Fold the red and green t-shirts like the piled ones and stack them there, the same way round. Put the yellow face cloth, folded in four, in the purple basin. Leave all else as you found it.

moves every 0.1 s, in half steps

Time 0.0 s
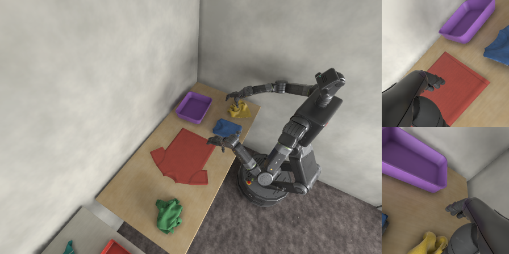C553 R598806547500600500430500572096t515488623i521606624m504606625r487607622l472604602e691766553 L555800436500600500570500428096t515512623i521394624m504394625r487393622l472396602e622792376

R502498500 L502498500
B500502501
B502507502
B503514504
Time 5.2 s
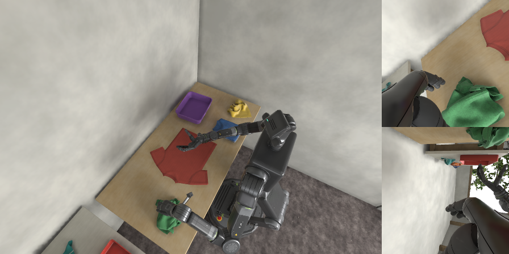C553 R495761431425435513455536419096t515488623i521606624m504606625r487607622l472604602e612798472 L477800329500600500585500448096t515512623i521394624m504394625r487393622l472396602e556792288

R523468638376534489500e540528472
R531496638380534489500e540528468
R539526634384534489500e538526468
R547552620388534487500e536524470
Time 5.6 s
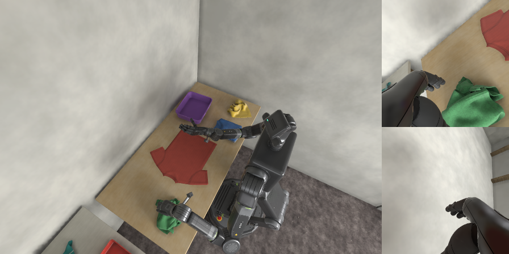C553 R503765462432482572435469431096t515488623i521606624m504606625r487607622l472604602e621804468 L477800329500600500585500448096t515512623i521394624m504394625r487393622l472396602e556792288

R555572602392534485500e536522470
R558586580400534485500e534518472
R564594558406532483500e532516474
R568596536410530481500e532514474
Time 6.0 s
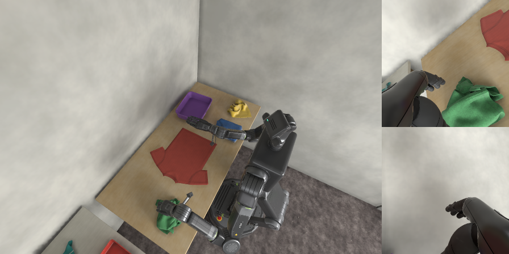C553 R517787478452547574419444483096t515488623i521606624m504606625r487607622l472604602e629807463 L477800329500600500585500448096t515512623i521394624m504394625r487393622l472396602e556792288

R572594516418528478500e528512476
R572586500426528478500e526510478
R572580488432526478500e524508480
R568568480440522478500e522506480
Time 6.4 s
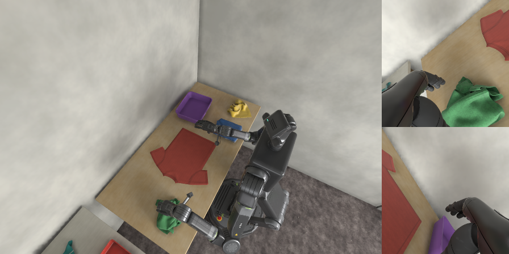C553 R533806475474586544412460527096t515488623i521606624m504606625r487607622l472604602e636810458 L477800329500600500585500448096t515512623i521394624m504394625r487393622l472396602e556792288

R566558476446518478500e520506482
R562546472452516478500e518504486
R556536472460514480500e514502488
R548528474468512482500e512502490
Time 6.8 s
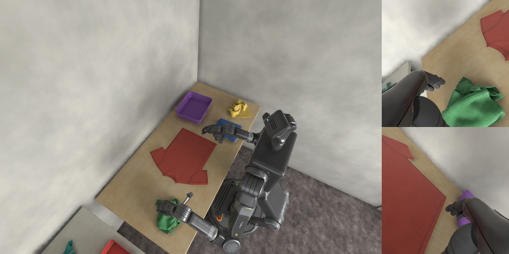C553 R547817467491599515413485546096t515488623i521606624m504606625r487607622l472604602e640810455 L477800329500600500585500448096t515512623i521394624m504394625r487393622l472396602e556791288

R540522478474510484500e510502492
R532516482480506488500e508502494
R524510488484504492500e506502496
R514506494490502494500e502502498
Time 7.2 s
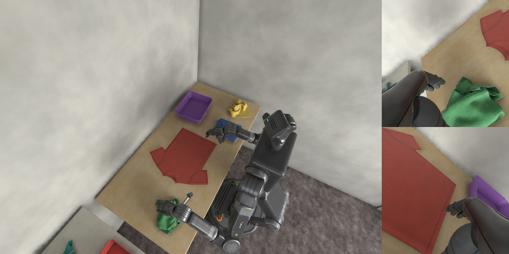C553 R554820463499600501414499551096t515488623i521606624m504606625r487607622l472604602e643811453 L477800329500600500585500448096t515512623i521394624m504394625r487393622l472396602e556792288

hold
R500500502
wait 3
R500500502
hold
R498500504
hold
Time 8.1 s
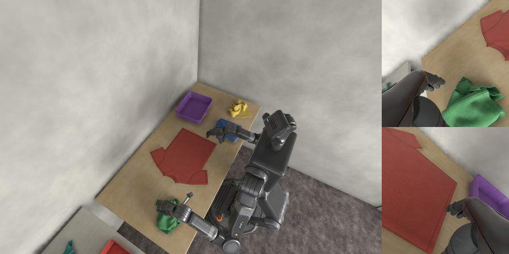C553 R554820463500600500414500551096t515488623i521606624m504606625r487607622l472604602e643811453 L477800329500600500585500448096t515512623i521394624m504394625r487393622l472396602e556792288

hold
hold
R500500502t500504501i500497501m500496500r500496500l500497502 L518500522t500497501i500503501m500504500r500504500l500503502
R500502502500502500500t500509501i500491501m500490500r500491500l500493504 L536504544t500491501i500509501m500509500r500510500l500507504
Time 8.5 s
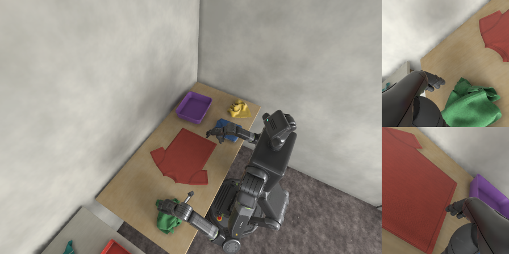C553 R554820463500600500414500552096t515490624i521604625m504604625r488604622l472603603e643811453 L479800332500600500585500448096t515511623i521396625m504396625r487395622l472397603e557792288

R500504502t500511501i500489501m500488500r500488500l500491505 L544506552t500488501i500511501m500512500r500512500l500509504
R500506500t500512500i500488500m500488500r500488500l501491504 L544506552t500488500i500512500m500512500r500512500l501509504
R500506500t500512500i500489500m500488500r500488500l501490504 L542506552t500489500i500511500m500512500r500512500l501508503
R500504502t500512500i500489500m500488500r500488500l501491502 L542510550t500488500i500511500m500512500r500512500l500509502
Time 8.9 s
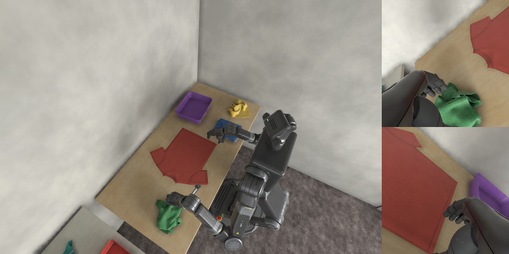C553 R554821463500600500415500552069t515505624i521588626m504589625r488589622l473591609e643811453 L489802342500600500585500448069t515496624i521412626m504411625r488411622l473408608e561795290

R500504502t500514500i500488500m500488500r500488500l500489501 L542510550t500486500i500512500m500512500r500512500l500512502
R500506502t500512500i500489500m500489500r500489500l500489500 L542510550t500488500i500511500m500512500r500511500l500512501
R500506502t500507500i500497500m500499500r500495500l500495500 L542512552t500493500i500503500m500502500r500505500l500505500
R500506502t500499500i500499500m500499500l500499500 L542514552t500501500i500501500m500501500
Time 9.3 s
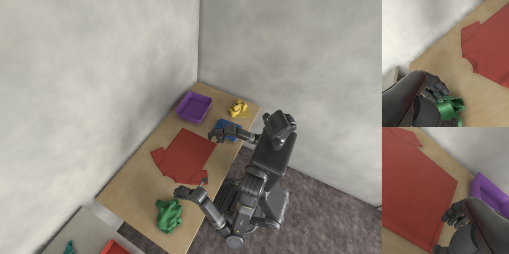C553 R554822463500600500415500552047t515517624i521578626m504579625r488578622l473580609e644811452 L498805353500600500585500448046t515483624i521422626m504422625r488422622l472420609e564799293

R500506504t500501500i500498500m500497500r500498500l500498500 L542514550t500499500i500502500m500502500r500502500l500502500
R498506504t500509499i500493499m500495499 L542514548t500491499i500507499m500505499r500502500l500502500
R498506502t500501500i500498500m500498500l500498500 L540516548t500499500i500502500m500502500e520520528
R500506502t500505500i500497500m500498500 L540518550t500495500i500503500m500502500
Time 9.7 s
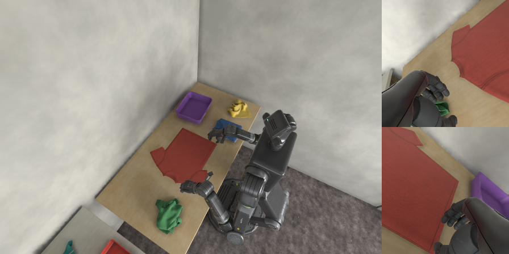C553 R554824463500600500415500552040t515521624i521574625m504576625r488576622l473578609e644811452 L508809363500600500585500448040t515480624i521426625m504424625r488424622l472422609e568802298

R500508502t500497500i500501500m500500501 L540520550t500503500i500499500m500500501
R500508502t500498500 L538522548
R500506502i500501500 L530520540i500499500
R498506502 L514512522
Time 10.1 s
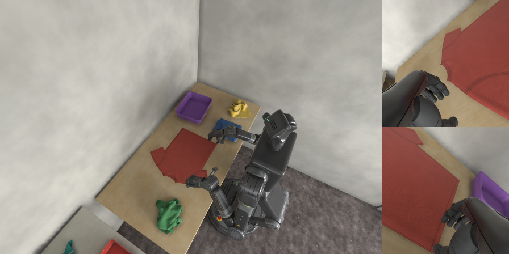C553 R554825463500600500415500552042t515519624i521575625m504576626r488576622l473578609e645811452 L515813371500600500585500448042t515481624i521425625m504425626r488424622l472422609e573806304

hold
hold
hold
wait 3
L498498502
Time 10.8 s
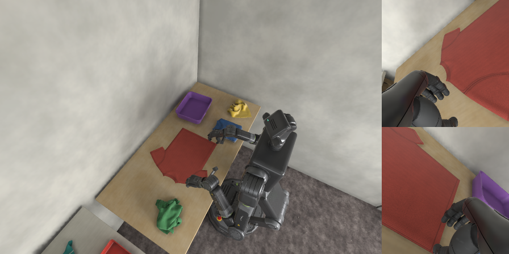C553 R554826463500600500415500552042t515518624i521575625m504576626r488576622l473578609e646811452 L515813371500600500585500448042t515482624i521425625m504425626r488424622l472422609e573806304

hold
hold
hold
R500504502 L506514510
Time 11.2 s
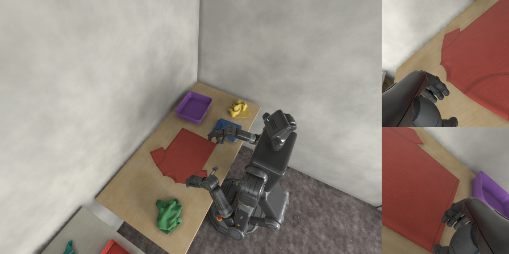C553 R554826463500600500415500552042t515518624i521575625m504576626r488576622l473578609e646811452 L515813372500600500585500448042t515482624i521425625m504425626r488424622l472422609e573806304

R500508502 L514530520
R500510502 L520538524
R498508502 L520536526
R498510500 L520536526
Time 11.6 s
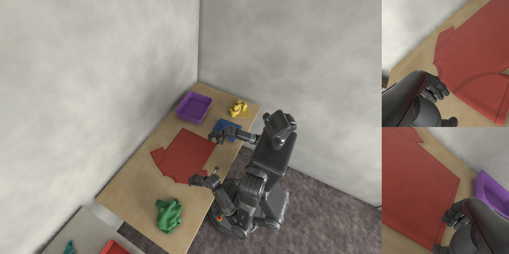C553 R554828463500600500415500552042t515518624i521575625m504576626r488576622l473578609e646811451 L519821377500600500585500448042t515482624i521425625m504425626r488424622l472422609e579807306

R498510500 L520536526
R498512500 L522534526
R498512502 L524532528
R500514502 L524528530
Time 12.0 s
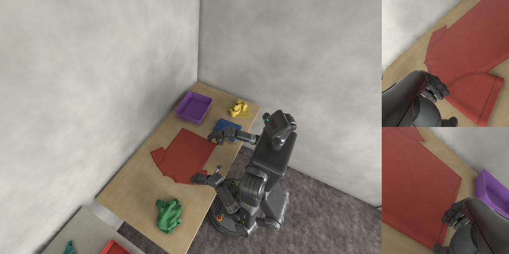C553 R554830463500600500415500552042t515518624i521575625m504576626r488576622l473578609e647811451 L525829382500600500585500448042t515482624i521425625m504425626r488424622l472422609e585808308

R500514502 L526528530
R500516502 L528524530
R498514500 L526520528
R498508500 L516512520
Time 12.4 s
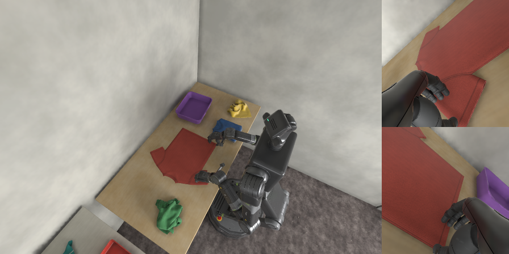C553 R554834463500600500415500552042t515518624i521575625m504576626r488576622l473578609e649811450 L531833388500600500585500448042t515482624i521425625m504425626r488424622l472422609e591809312

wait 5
R498500500
L498500500
hold
hold
hold
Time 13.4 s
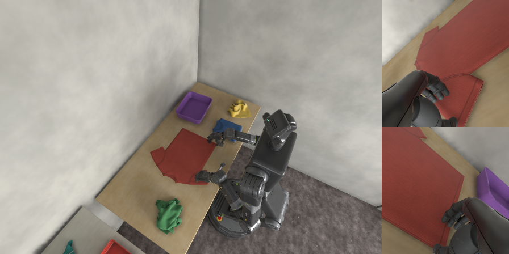C553 R554834463500600500415500552042t515518624i521575625m504576626r488576622l473578609e649811450 L531834388500600500585500448042t515482624i521425625m504425626r488424622l472422609e591809312

R498504500 L498504500
R498516502 L498516500
R498524502 L500524500
R498526502 L500526500
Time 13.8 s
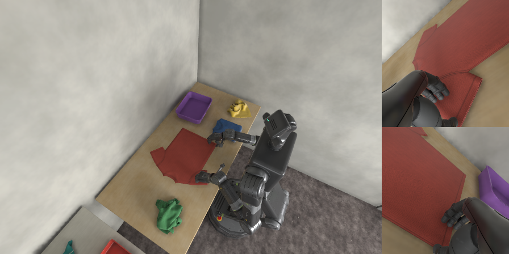C553 R554837463500600500415500552042t515518624i521575625m504576626r488576622l473578609e650811450 L531837388500600500585500448042t515482624i521425625m504425626r488424622l472422609e592808311

R498522500 L498520502
R500514500 L498514502
R500508500 L500510500
R500508500 L500508500i500499500m500499500
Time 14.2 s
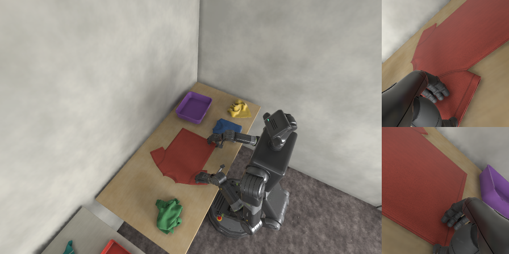C553 R554839463499600501415499552042t515518624i521575625m504575625r488576622l473578609e651811449 L531839388499600501585501448041t515482624i521425625m504425625r488424622l472422609e593808311

L500506500498500498500m500499500
Ri500501500 Li500499500
Lm500499500
Lt500500501
hold
Lm500499501
Li500499501
Lt500501500m500499501
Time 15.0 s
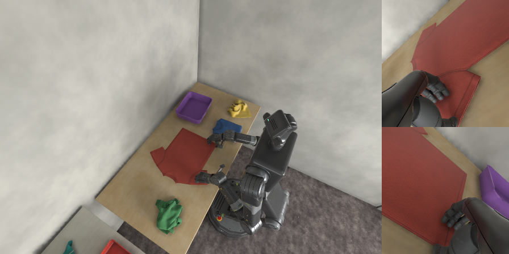C553 R553839463499600501415499552042t515518624i521575625m504575625r488576622l473578609e651811449 L531839388500600500585500448041t515481625i521425626m504425625r488424622l472422609e593808311

hold
Rt500505500i500496500m500495500r500495500l500495500 Lt500494500i500505500m500505500r500505500l500505500
Lt500495500i500506500
Ri500496500r500495500l500495500 L500506500t500494500i500507500m500505500r500505500l500505500
Rt500504500i500496500m500496500r500495500l500495500 Lt500494500i500507500m500505500r500505500l500505500
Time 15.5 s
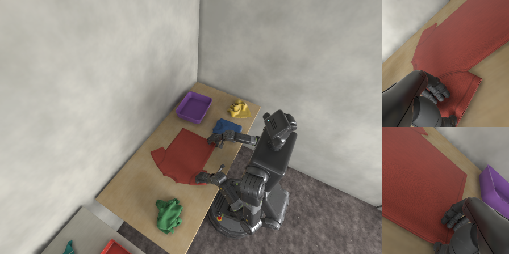C553 R553839463499600501415499552034t515523624i521572625m504571625r488571622l473573609e651811449 L531839388500600500585500448034t515478625i521430626m504429625r488429622l472427609e593808311

Rt500504500i500496500m500496500r500495500l500495500 L500506500i500507500m500505500r500505500l500505500
Ri500496500m500496500r500495500l500495500 Lt500494500i500507500m500505500r500505500l500505500
Rt500504500i500496500m500496500r500495500l500495500 Lt500494500i500508500m500505500r500505500l500505500
Rt500504500i500496500m500496500r500495500l500495500 Lt500494499i500508499m500505500r500505500l500505500
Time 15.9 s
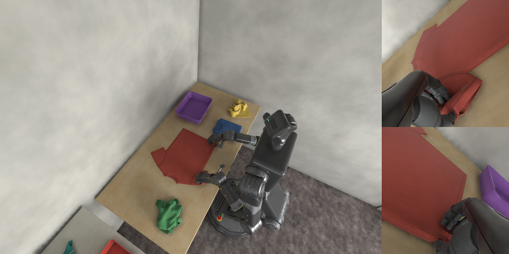C553 R553839463499600501415499552027t515526624i521568625m504567625r488565622l472567609e651811449 L530839388499600500585501448021t515472625i521436626m504435625r488435622l472433609e593808311

Rt500504500i500496500m500496500r500495500l500495500 Lt500494500i500509499m500505500r500505500l500505500
Rt500504500i500496500m500496500r500495500l500495500 Lt500494500i500508499m500505500r500505500l500505500
Rt500504500i500496500m500496500r500495500l500495500 Li500506500m500505500r500505500l500505500
Rt500504500i500496500m500496500r500495500l500495500 Lt500494500i500506500m500505500r500505500l500506500
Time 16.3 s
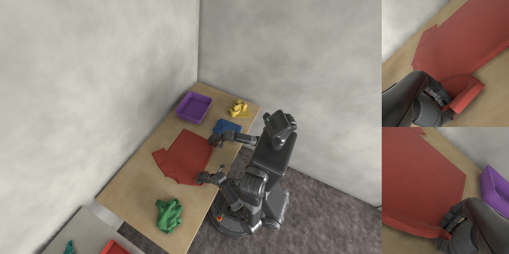C553 R553839463499600501415499552018t515530624i521564625m504563625r488559622l472561609e651811449 L531839388500600500585500448008t514466625i521445626m504441625r488441622l472439609e593808311

Rt500505500i500496500m500496500r500494500l500495500 Lt501494499i500506499m500505500r500505500l501506500
Rt500505500i500496500m500496501r500494500l500495500 Lt501493499i500507498m500505500r500505500l501506500
Rt499505500i500496500m500496501r500494500l500495500 Lt500493499i500506498m500505500r500505500l500506500
Rt499505500i500496500m500496500r500494500l500494500 Lt500498500i500502500m500505500r500505500l500505500
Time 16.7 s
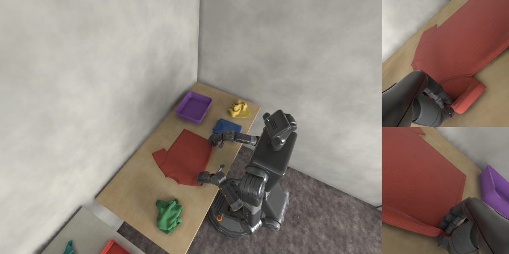C553 R553839463499600501415499552009t516535625i521560625m504558625r488552622l472555609e651811449 L531839388500600500585500448000t515463625i521448626m504446626r488447622l472446609e593808311

Rt499505500i500496500m500495500r500495500l501494500 Lm500506500r500506500l500505500
Rt500506500i500496500m500495500 Lm500506499
Rt500507499i500496500 L500506500t501489497i499506498m500502499
Rt500508499i500495500m500495500 Lt503476491i498512495m500505497
